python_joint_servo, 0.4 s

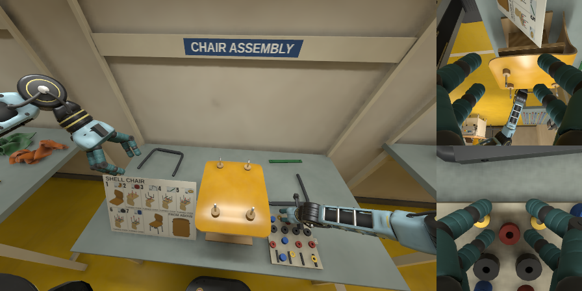R joints 66 53 -124 88 -139 30 -17, 438 -319 746, 30 0 -95, 0 -100 0, 33, tips 19 -25 131, 19 24 131, -19 24 131, -19 -24 131. L joints 136 84 -124 110 -56 91 18, 388 307 1170, -7 -45 -89, 99 -16 0, 55, tips 19 36 131, 19 -35 131, -19 -35 131, -19 36 131. Torso joints 801. Base. Camera 135 7 1505, 72 6 -70, 8 -100 0
right.servo_j([1.156, 0.925, -2.157, 1.540, -2.418, 0.520, -0.294])
right.gripper.move(0.033)
right.move_thumb(0.019, -0.025, 0.131)
right.move_index(0.019, 0.024, 0.131)
right.move_middle(-0.019, 0.024, 0.131)
right.move_ring(-0.019, -0.024, 0.131)
left.servo_j([2.368, 1.463, -2.168, 1.913, -0.981, 1.589, 0.321])
left.gripper.move(0.055)
left.move_thumb(0.019, 0.036, 0.131)
left.move_index(0.019, -0.035, 0.131)
left.move_middle(-0.019, -0.035, 0.131)
left.move_ring(-0.019, 0.036, 0.131)
torso.move(0.801)
base.move(0.000, 0.000, 0.000)

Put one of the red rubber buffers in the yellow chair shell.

right.servo_j([1.124, 0.898, -2.149, 1.494, -2.427, 0.499, -0.283])
right.move_ring(-0.019, -0.025, 0.131)
left.servo_j([2.366, 1.459, -2.169, 1.910, -0.979, 1.587, 0.320])
left.move_index(0.019, -0.036, 0.131)
left.move_middle(-0.019, -0.036, 0.131)
